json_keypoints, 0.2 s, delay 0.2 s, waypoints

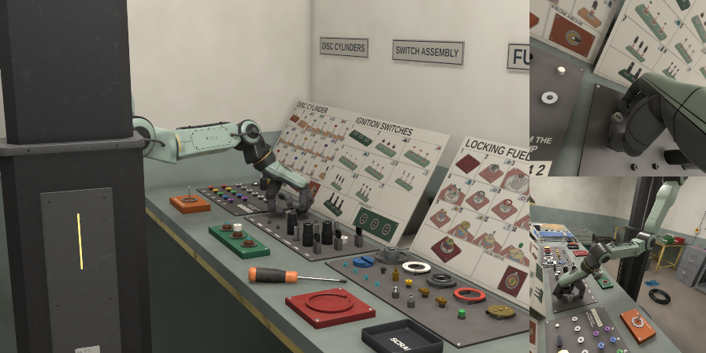R 244 -581 828, 0 0 -100, -26 -97 0, 14, tips 22 33 129, 23 79 131, 8 52 89, -13 48 80. Base. Camera -1456 63 1347, 92 -31 -22, -32 -95 -1
{"arm": {"points": [243.7, -581.0, 947.6, 248.0, -564.1, 827.7, 239.4, -596.9, 827.6], "thumb": [22.3, 32.9, 129.2], "index": [23.0, 79.5, 130.9], "middle": [7.7, 52.1, 89.4], "ring": [-13.4, 48.5, 79.9]}, "base": [0.0, 0.0, 0.000]}

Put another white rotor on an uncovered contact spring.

{"arm": {"points": [243.2, -580.8, 943.6, 247.2, -567.1, 823.6, 239.9, -594.3, 823.6], "thumb": [22.3, 37.4, 129.2], "index": [24.0, 74.9, 130.7], "middle": [7.4, 52.3, 89.1], "ring": [-13.4, 48.5, 79.4]}, "base": [0.2, 0.0, 0.000]}
